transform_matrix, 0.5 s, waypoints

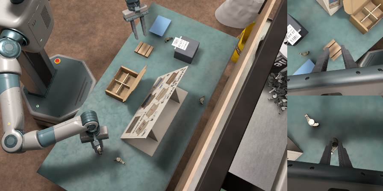R 579 -515 35, 11 -23 -97, -90 -43 0, 19. L 624 134 149, 28 -31 -91, -75 -66 0, 40. Base. Camera 887 -830 1539, -10 40 -91, 97 25 1
right matrix: 0.412 -0.904 0.113 0.579 -0.874 -0.427 -0.232 -0.515 0.258 -0.003 -0.966 0.035; gripper: 0.019
left matrix: 0.602 -0.747 0.282 0.624 -0.678 -0.665 -0.314 0.134 0.422 -0.002 -0.906 0.149; gripper: 0.040
base: 0.000 0.000 0.000

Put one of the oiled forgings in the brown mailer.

right matrix: 0.807 -0.523 0.273 0.576 -0.502 -0.852 -0.146 -0.423 0.309 -0.019 -0.951 0.115; gripper: 0.011
left matrix: 0.602 -0.747 0.283 0.624 -0.677 -0.665 -0.315 0.134 0.423 -0.002 -0.906 0.149
base: 0.001 0.001 0.000
